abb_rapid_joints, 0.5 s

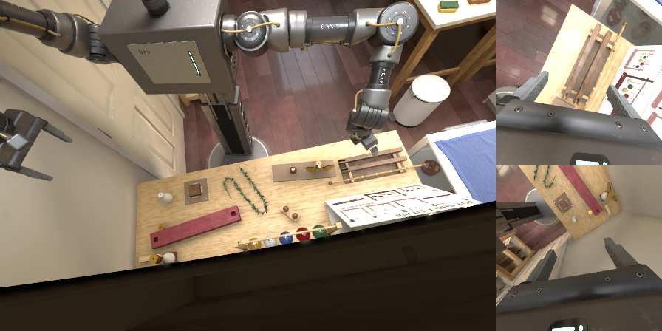R joints 150 13 -130 89 -72 58 -108, 500 -180 655, 0 0 -100, 99 -11 0, 92. L joints 55 95 -93 109 -66 -30 45, 204 688 196, -13 39 -91, 88 47 8, 110. Torso joints 920. Base. Camera 682 372 1104, -36 -16 -92, -9 99 -14
T_ROB_R: MoveAbsJ [149.5,12.9,-129.5,89.5,-71.6,57.6,-108.3], vmax, fine, tool0;
T_ROB_R: g_MoveTo 91.6;
T_ROB_L: MoveAbsJ [54.7,94.8,-93.1,108.6,-66.0,-29.6,44.5], vmax, fine, tool0;
T_ROB_L: g_MoveTo 110.0;
Set_torso [920.3];
Set_base [0.0,0.0,0.0];

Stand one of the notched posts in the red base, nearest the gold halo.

T_ROB_R: MoveAbsJ [149.5,12.9,-129.4,89.6,-71.6,57.5,-108.1], vmax, fine, tool0;
T_ROB_L: MoveAbsJ [57.0,90.4,-99.7,108.1,-66.0,-37.5,36.0], vmax, fine, tool0;
